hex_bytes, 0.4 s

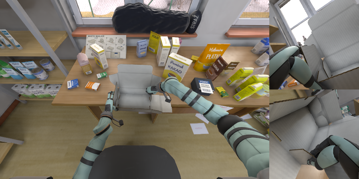R 110 581 399, 6 95 32, -98 0 18, 0, tips 11 30 104, 18 38 104, 3 41 103. L -121 554 324, 22 69 69, 22 65 -73, 81, tips 13 20 99, 18 -97 100, 3 -97 101. Base. Head 0 48. Camera 1396, 0 80 60, 100 0 0

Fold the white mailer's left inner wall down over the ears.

8017FD7FF800800800FFF8008008008008008008008008008047FE7AA6538928200007F87F180E800800800800800800800800800800800
